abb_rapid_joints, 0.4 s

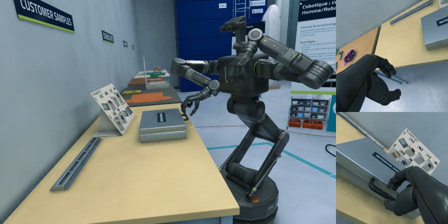R joints 103 6 -114 118 49 -112 140, 436 -38 893, 33 -17 -93, 82 -42 37, 27, tips 15 27 124, 24 67 125, 6 70 125, -10 40 66, -22 39 60. L joints 87 67 -40 134 84 -107 59, 362 268 1092, 0 0 -100, -100 0 0, 36, tips 15 -22 124, 23 -72 125, 6 -73 125, -10 -40 66, -21 -39 60. Torso joints 247. Base. Camera 1157 974 1245, -48 -84 -26, -86 51 -7
T_ROB_R: MoveAbsJ [102.9,5.7,-114.3,118.1,48.6,-111.9,139.8], vmax, fine, tool0;
T_ROB_R: g_MoveTo 26.8;
T_ROB_R: Set_thumb [15.1,26.7,124.1];
T_ROB_R: Set_index [23.8,66.9,125.0];
T_ROB_R: Set_middle [6.1,70.2,124.7];
T_ROB_R: Set_ring [-9.6,40.4,65.6];
T_ROB_R: Set_little [-21.7,38.7,59.6];
T_ROB_L: MoveAbsJ [87.0,67.1,-39.6,134.4,83.6,-106.8,58.9], vmax, fine, tool0;
T_ROB_L: g_MoveTo 35.6;
T_ROB_L: Set_thumb [15.0,-21.7,124.2];
T_ROB_L: Set_index [23.4,-72.2,125.1];
T_ROB_L: Set_middle [6.0,-72.5,124.9];
T_ROB_L: Set_ring [-9.8,-40.0,66.4];
T_ROB_L: Set_little [-21.4,-39.2,59.8];
Set_torso [246.7];
Set_base [0.0,0.0,0.0];

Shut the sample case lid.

T_ROB_R: MoveAbsJ [120.8,4.8,-111.3,121.0,65.5,-106.5,139.4], vmax, fine, tool0;
T_ROB_R: g_MoveTo 69.5;
T_ROB_R: Set_thumb [14.9,4.2,124.3];
T_ROB_R: Set_index [23.8,89.8,125.1];
T_ROB_R: Set_middle [6.1,89.5,124.8];
T_ROB_R: Set_ring [-9.7,39.7,66.2];
T_ROB_R: Set_little [-21.5,38.6,59.6];
T_ROB_L: MoveAbsJ [86.6,67.2,-39.7,134.5,83.4,-106.6,58.8], vmax, fine, tool0;
T_ROB_L: g_MoveTo 35.9;
T_ROB_L: Set_thumb [15.1,-21.4,124.2];
T_ROB_L: Set_index [23.5,-71.9,125.2];
T_ROB_L: Set_middle [6.0,-72.0,124.9];
T_ROB_L: Set_ring [-9.8,-40.0,65.8];
T_ROB_L: Set_little [-21.1,-38.8,59.6];
Set_torso [247.9];
Set_base [-0.1,-0.1,0.0];
